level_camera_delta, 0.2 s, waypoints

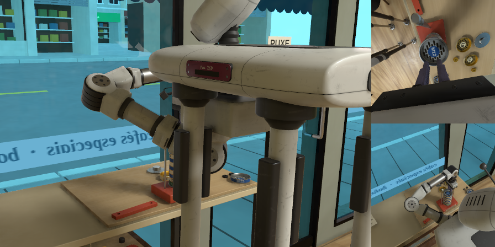R 4 328 1390, 0 100 0, -58 0 81, 20. Base. Camera 583, 0 21 98, 100 -1 0

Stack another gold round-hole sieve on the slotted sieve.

R493492554500500500500 B500500500
